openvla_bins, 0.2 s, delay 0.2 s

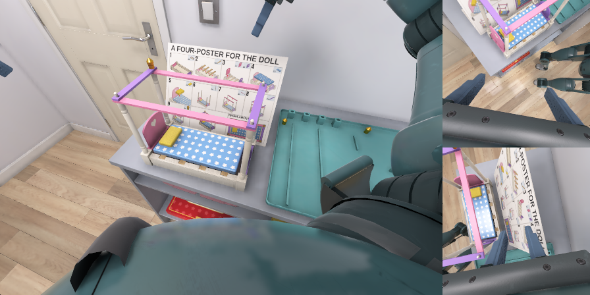R 98 -315 459, -34 52 79, 31 -73 61, 32. L -366 -98 271, 41 45 79, 39 70 -60, 110. Base. Head -27 49. Camera 495, 0 -65 -76

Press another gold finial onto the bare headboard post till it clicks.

162 133 140 128 128 128 82 128 128 128 128 128 128 255 128 128 128 128 128
